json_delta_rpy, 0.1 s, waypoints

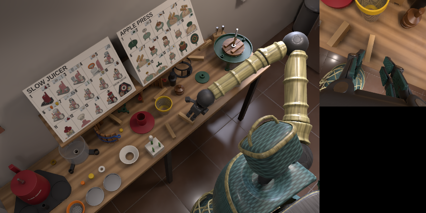R 565 -61 868, 25 7 -97, 29 -96 1, 53. Base. Camera -47 446 2323, 45 -22 -87, -52 -85 -5

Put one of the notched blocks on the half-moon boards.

{"arm": {"position": {"x": -6.6, "y": 12.6, "z": -8.2}, "rotation": {"roll": 0.4, "pitch": 0.3, "yaw": 3.5}}, "base": {"forward": -0.6, "left": 0.0, "turn_left": 0.0}}
